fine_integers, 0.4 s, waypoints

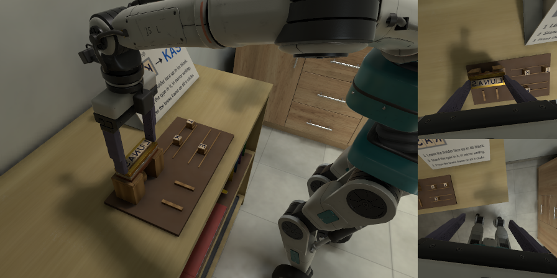R 365 71 297, 0 0 -100, 0 -100 0, 128. L 404 573 116, 0 0 -100, 28 -96 0, 97. Base. Camera 34 807 545, 44 -59 -68, -76 -64 5
36452,7072,29746,-31401,-2,-27,12800,40429,57305,11599,-31052,-4516,-48,9691,0,0,0

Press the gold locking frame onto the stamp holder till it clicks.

36566,7183,29684,-31416,0,-1,12800,40396,57313,9717,-31073,-4532,7,9690,3,-1,-2
